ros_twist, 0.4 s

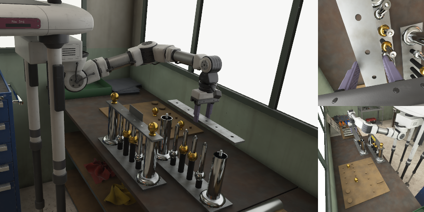R 607 -433 1078, -1 1 -100, -100 9 1, 50. Base. Camera -270 -1229 1563, 59 72 -36, 79 -60 9

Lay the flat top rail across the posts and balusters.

twist: {linear: {x: 0.002, y: -0.033, z: -0.002}, angular: {x: 0.00, y: 0.00, z: 0.00}}
gripper: {position: 0.040}
cmd_vel: {linear: {x: 0.000, y: 0.000}, angular: {z: 0.000}}
